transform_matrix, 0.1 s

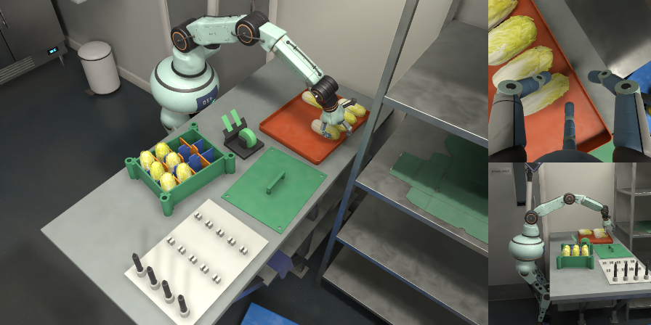R 703 94 77, 22 34 -91, 45 -87 -21, 66, tips 0 -41 147, 36 20 147, -36 20 147. Base. Camera 1125 -1050 1152, -42 53 -74, 78 63 1
matrix: 0.865 0.449 0.225 0.703 0.363 -0.868 0.338 0.094 0.347 -0.211 -0.914 0.077; gripper: 0.066; thumb: 0.000 -0.041 0.147; index: 0.036 0.020 0.147; middle: -0.036 0.020 0.147
base: 0.000 0.000 0.000

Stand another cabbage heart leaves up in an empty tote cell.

matrix: 0.865 0.448 0.225 0.702 0.362 -0.869 0.338 0.095 0.347 -0.211 -0.914 0.073
